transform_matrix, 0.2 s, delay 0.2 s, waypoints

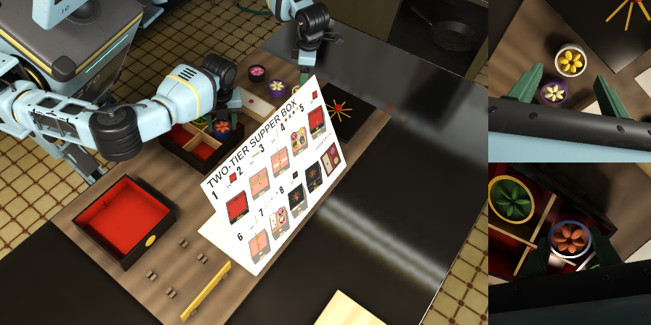R 476 68 75, 0 -1 -100, 82 57 0, 57. L 611 335 108, 0 1 -100, 34 -94 -1, 74. Base. Camera 916 -600 1000, -28 51 -81, 88 48 0
right matrix: -0.569 0.822 0.000 0.476 0.822 0.569 -0.007 0.068 -0.006 -0.004 -1.000 0.075; gripper: 0.057
left matrix: 0.939 0.344 0.000 0.611 0.344 -0.939 0.011 0.335 0.004 -0.010 -1.000 0.108; gripper: 0.074
base: 0.000 0.000 0.000

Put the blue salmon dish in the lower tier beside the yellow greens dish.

right matrix: -0.567 0.824 -0.005 0.476 0.824 0.567 -0.005 0.068 -0.001 -0.007 -1.000 0.055; gripper: 0.047
left matrix: 0.942 0.337 0.003 0.611 0.337 -0.942 0.011 0.334 0.006 -0.009 -1.000 0.108
